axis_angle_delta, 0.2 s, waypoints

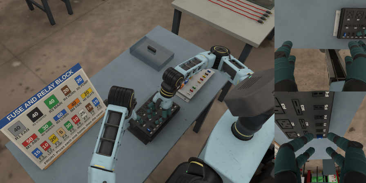R 367 23 116, -2 46 -89, -100 1 3, 27, tips 18 -21 131, 19 22 131, -19 21 131, -19 -21 131. L 379 203 254, 0 0 -100, 0 -100 0, 112, tips 19 66 131, 19 -66 131, -19 -66 131, -19 66 131. Base. Camera 96 441 1026, 39 -42 -82, -75 -66 -2

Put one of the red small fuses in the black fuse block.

right position: -0.5 -7.2 0.0; rotation: -0.97 -0.25 0.04 0.5; gripper: 2.7; thumb: 0.0 0.0 0.0; index: 0.0 0.0 0.0; middle: 0.0 0.0 0.0; ring: 0.0 0.0 0.0
left position: 0.0 -0.1 0.0; rotation: 1.00 -0.06 0.01 0.1
base: 0.0 0.0 0.0
